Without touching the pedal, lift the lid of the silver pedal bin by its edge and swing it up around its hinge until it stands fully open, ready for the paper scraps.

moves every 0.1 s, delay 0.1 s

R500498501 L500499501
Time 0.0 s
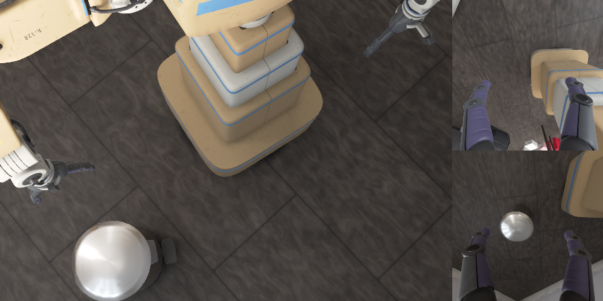C578 R409784291500600500584500554126t500426646i500574647e404666319 L614784387500600500416500446126t500575646i500426647e588745446

R500500501 L500500501
R500503501e500505499 L500504501e500504500
R500507502e501509499 L500509501e501510500
R500512502e501513499 L500513502e501515500
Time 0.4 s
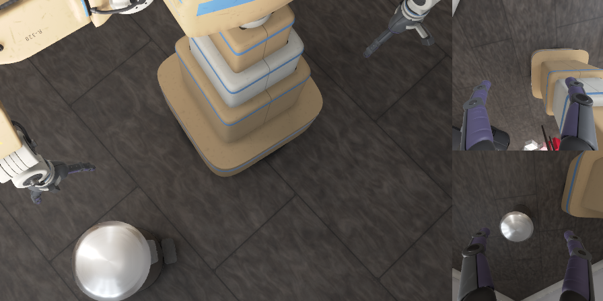C578 R409786291500600500584500554126t500426646i500574647e404668319 L613786387500600500416500446126t500575646i500426647e588747446

R501516501e501517498 L501516501e501518500
R501520501e501521498 L500520501e500520500
R500523501e501524498 L500524501e500521500
R500524501e501525498 L500525501e499521501
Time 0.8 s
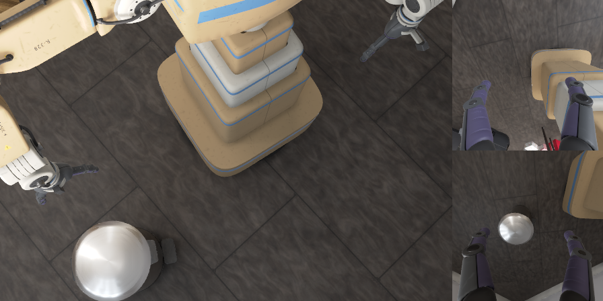C578 R409795291500600500584500554126t500426646i500574647e405676318 L613795387500600500416500446126t500575646i500426647e588755446

R500521501e501522498 L500522501e500521500
R500520501e502521498 L500522502e500521500
R500520501e502521498 L501521502e501521500
R500519501e501520498 L501520501e501521500
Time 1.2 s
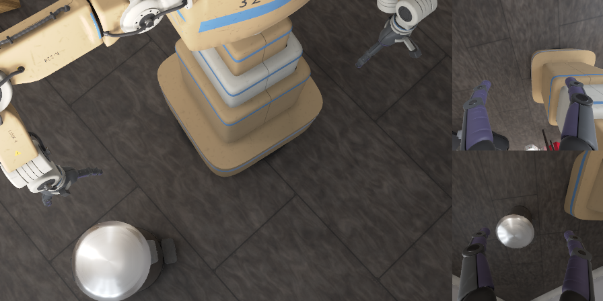C578 R409804291500600500584500554126t500426646i500574647e405683318 L613804387500600500416500446126t500575646i500426647e588762447

R500519501e501520498 L500519501e501521499
R500520501e501521498 L500521501e501521500
R500519501e502521498 L500520501e501521500
R500520501e502521498 L500521501e501521499
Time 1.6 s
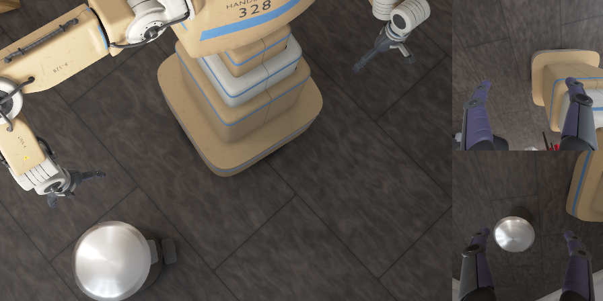C578 R409814291500600500584500554126t500426646i500574647e406694317 L613814387500600500416500446126t500575646i500426647e588773447

R501519501e502520497 L500520501e501521499
R501519501e502520498 L500520501e501521499
R500519501e502520498 L500520501e501521499
R500521501e502522497 L500522501e501522499
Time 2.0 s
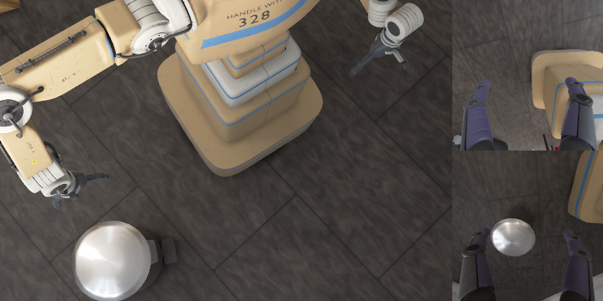C578 R409822291500600500584500554126t500426646i500574647e407700316 L613822388500600500416500446126t500575646i500426647e588780447

R500521501e502522497 L500522501e501522499
R500519501e502520497 L501520501e502522499
R500519501e502520497 L501520501500500500500e502522499
R500521501e502522497 L500522501e501522499
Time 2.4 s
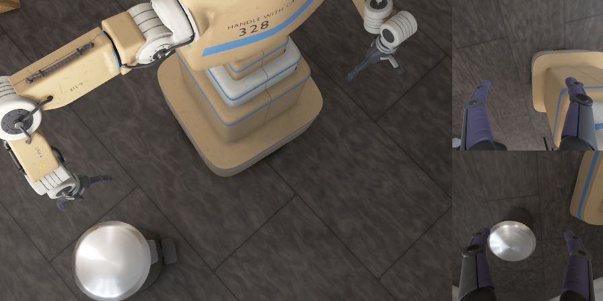C578 R409832291500600500584500554126t500426646i500574647e408711315 L613832388500600501416500446126t500575646i500426647e588792447

R501520501500500500500e502521497 L500521501e501522499
R500520501e502521497 L500521501e501522499
R500521501e503521496 L500521501e501522500
R500520501e503521496 L500521501e501521500
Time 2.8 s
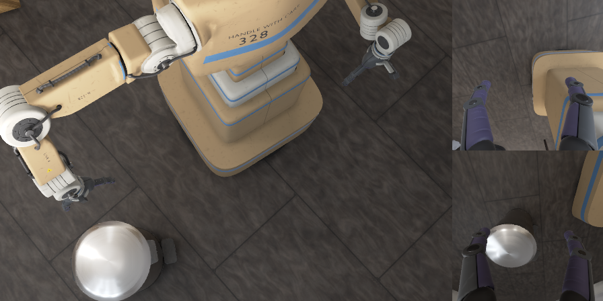C578 R409842291500600501584500554126t500426646i500574647e409719313 L613842388500600501416500446126t500575646i500426647e588801447

R501520501e503521497 L500521500e501521499
R500518501e502519497 L501519500e501521499
R500516500e503517497 L501516501e502521499
R501512500e504513497 L500512501e503520499
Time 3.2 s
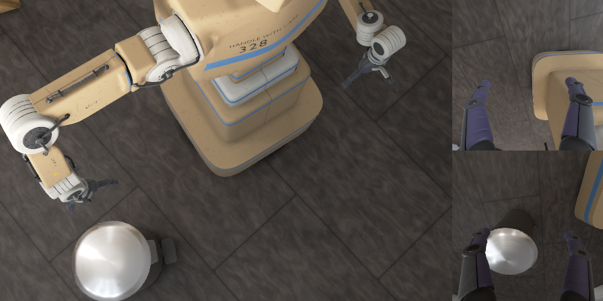C578 R409850291500600501584500554126t500426646i500574647e410726312 L613849387500600501416500446126t500575646i500426647e589808447

R501507501e503509497 L500508500e503514499
R500502501 L501504500
R500500500
hold
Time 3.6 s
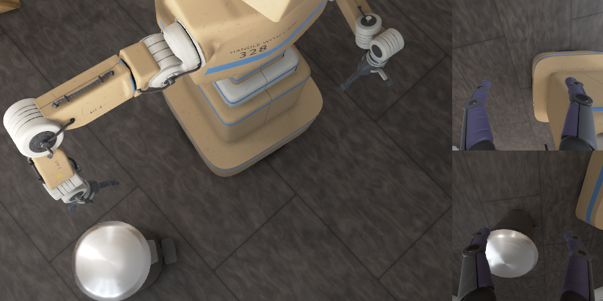C578 R409852291500600500584500554126t500426646i500574647e411729311 L614852387500600500416500446126t500575646i500426647e590813447

hold
hold
R506504497499503497500t500508500i500492500
R513511493498507494500t500512500i500488500
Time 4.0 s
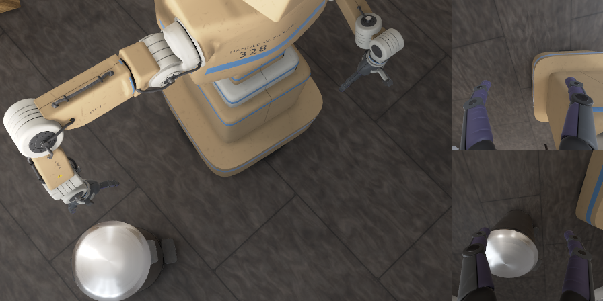C578 R410853290502600500585498553126t500428646i500572647e410730311 L614853387500600501416500446126t500575646i500426647e590813447

R518518490498511492500t500511500i500489500
R522522490498514490500t500508499i500490499
R524523490497515489500t500506500i500489500
R525522492497515488500t500505500i500489500
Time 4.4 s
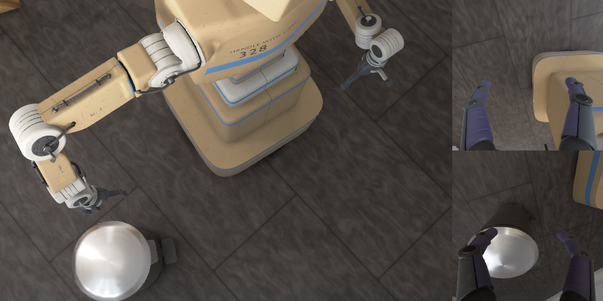C578 R419863286515599496592487536099t500441646i500556647e409741311 L614853387500600501416500446126t500575646i500426647e589813447

R524521493497514488500t500506500i500488500
R523520494497514488500t500507500i500489500
R522518496497514488500t500508500i500489500
R522517497497515487500t500508500i500488500
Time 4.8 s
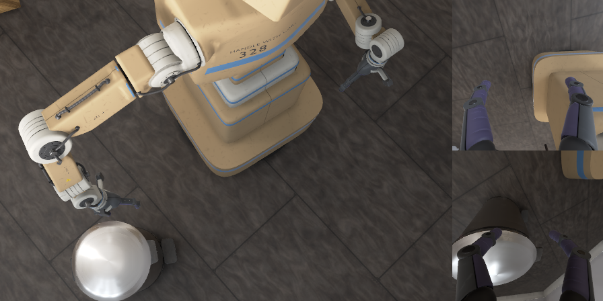C578 R429871283529595489594474520080t500448646i500545647e409749312 L614853387500600501416500446126t500575646i500426647e589813447

R519515496496515488500t500508500i500488500
R518514497496515488500t500508500i500488500
R516512497495514488500t500508500i500488500
R514510497495514489500t500511500i500494500
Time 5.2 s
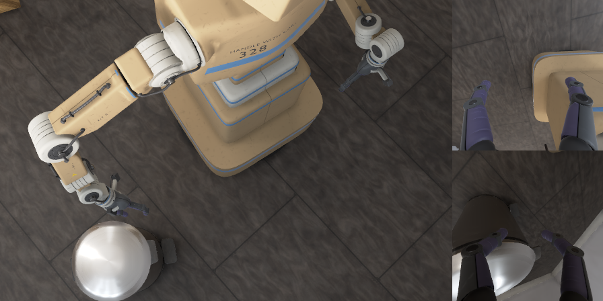C578 R438878281543587475589455499053t500459646i500529647e410762315 L614853387500600501416500446126t500575646i500426647e589813447

R511507497495515489500t500512500i500495500
R510505496494516489500t500512500
R509504495494515489500t500503499i500492498
R509502495494515490500t500512496i500479493
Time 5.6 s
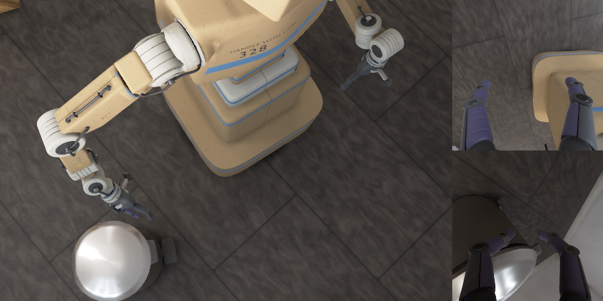C578 R443881278549577459579441484035t500472646i500523647e411772321 L614853387500600501416500446126t500575646i500426647e589813447

R508501495494515490500t500505499i500494498
R507499494494515490500t500512497i500489496
R506499494494515489500t500497502i500512504
R505498494493515489500
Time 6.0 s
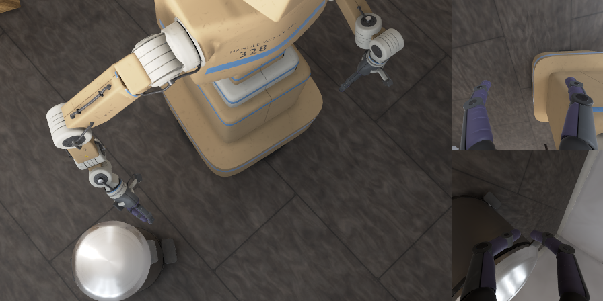C578 R446881275550565443564428474014t500481644i500512643e412781327 L614853387500600501416500446126t500575646i500426647e589813447

R505497494493515490500
R505496494493515490500
R506495494493515490500i500502500
R506495495494515490500
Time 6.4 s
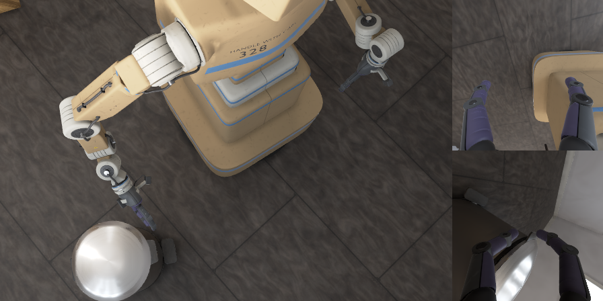C578 R447880272545554429548418469031t500476646i500523647e415787333 L614853387500600501416500446126t500575646i500426647e590813447

R506494496494515490500
R505494496494515489500
R505495497494515489500
R506495498494515490500
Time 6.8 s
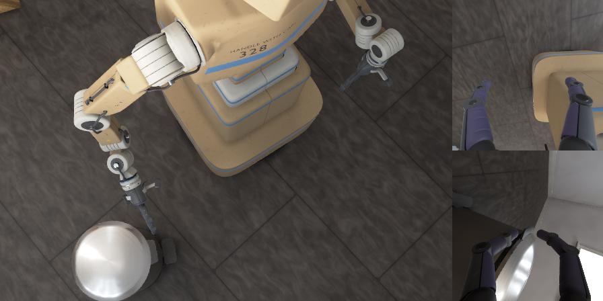C578 R449878270536541416528410468032t500475646i500524647e420795341 L614853387500600501416500446126t500575646i500426647e590813447

R505495500495514491500
R504496501495512492500
R503497501496510494500
R502498501498507496500
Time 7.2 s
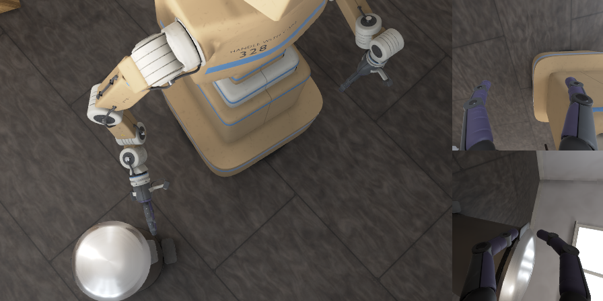C578 R451877269524531408510405471032t500475646i500524647e427802347 L614853387500600501416500446126t500575646i500426647e590813447

R501498501499504498500
hold
hold
hold
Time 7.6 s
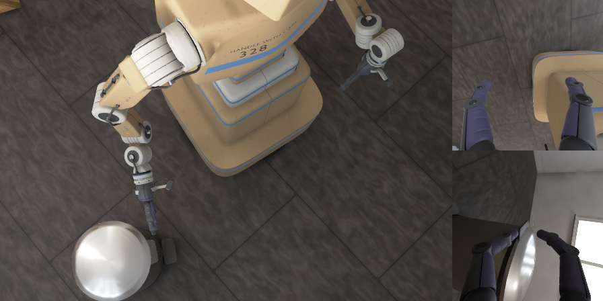C578 R451876269520529406506404471032t500475646i500524647e430804349 L614853387500600501416500446126t500575646i500426647e590813447

hold
R501498500
R501497500
hold
R500497501
hold
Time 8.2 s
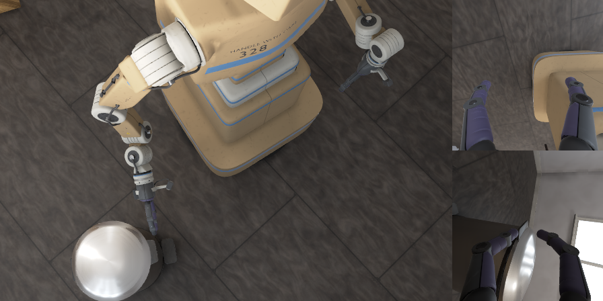C578 R451876269520529406506404471032t500475646i500524647e429804349 L614853387500600501416500446126t500575646i500426647e590813447

hold
R501505496
R502512490t500505500i500495500
R501514481500501499500 L500499500
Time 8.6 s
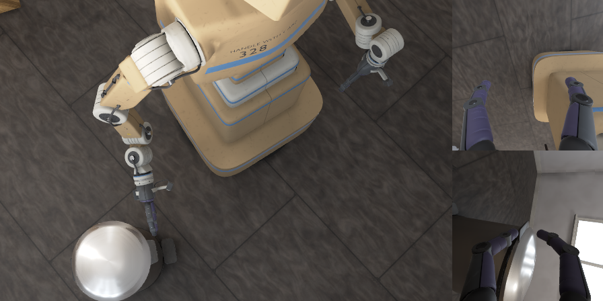C578 R452878268520529406506404471032t500476646i500524647e431804348 L614853387500600501416500446126t500575646i500426647e590813447

R499512475500502499500t500505500i500495500
R497508475i500496499
R496503479t500506498i500491497
R496500484500501500500t500501500i500499500
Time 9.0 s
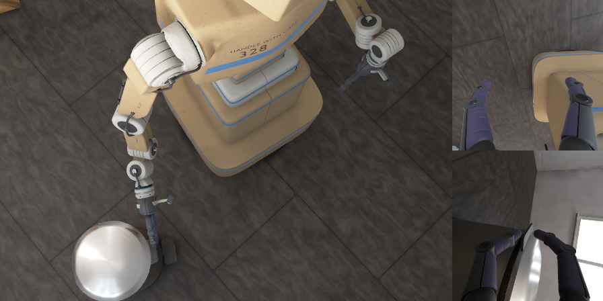C578 R451882258519529406505404472020t500481646i500518646e443810343 L614853387500600501416500446126t500575646i500426647e590813447

R497500489t500499501i500502501
R498499495
hold
hold
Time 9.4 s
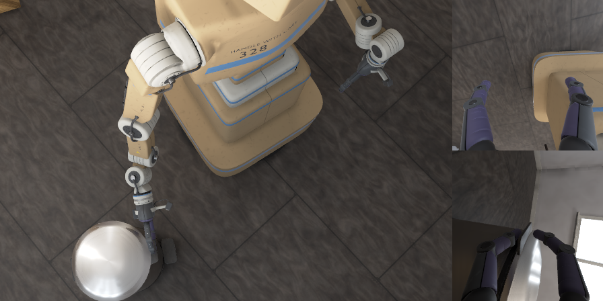C578 R450883254518529406504404472019t500482646i500518646e447811339 L614853387500600501416500446126t500575646i500426647e590813447

Rt500506500i500495500
hold
Rt500506500i500495500
R500498500t500506500i500495500
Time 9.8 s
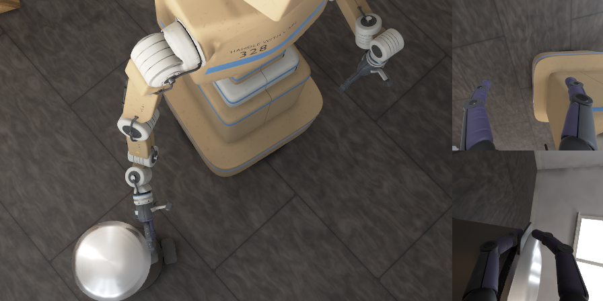C578 R450883254518529406504404472010t500486647i500514647e447811339 L614853387500600501416500446126t500575646i500426647e590813447

Rt500501499i500495500
R500498500i500495500
Rt500499499i500495500
Ri500495500
